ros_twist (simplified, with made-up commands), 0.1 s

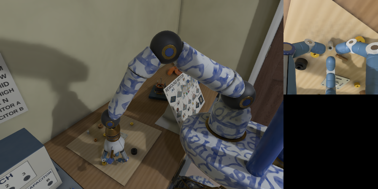R 429 307 38, 0 0 -100, 100 8 0, 21, tips 0 -19 132, 16 9 132, -16 9 133. Base. Camera 65 610 681, 49 -69 -53, -82 -58 0

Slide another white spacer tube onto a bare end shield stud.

twist: {linear: {x: -0.003, y: -0.003, z: -0.027}, angular: {x: 0.00, y: 0.00, z: 0.00}}
gripper: {position: 0.021}
thumb: {thumb_x: 0.000, thumb_y: 0.000, thumb_z: 0.000}
index: {index_x: 0.000, index_y: 0.000, index_z: 0.000}
middle: {middle_x: 0.000, middle_y: 0.000, middle_z: 0.000}
cmd_vel: {linear: {x: 0.000, y: 0.000}, angular: {z: 0.00}}
